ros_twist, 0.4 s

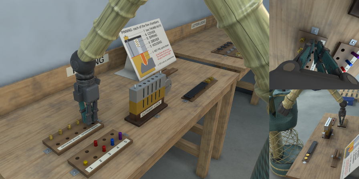R 736 -255 48, 0 0 -100, -94 34 0, 11. Camera 303 390 564, 32 -83 -46, -94 -35 -1

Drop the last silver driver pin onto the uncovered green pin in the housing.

twist: {linear: {x: -0.054, y: -0.060, z: 0.183}, angular: {x: 0.00, y: 0.00, z: 0.00}}
gripper: {position: 0.008}
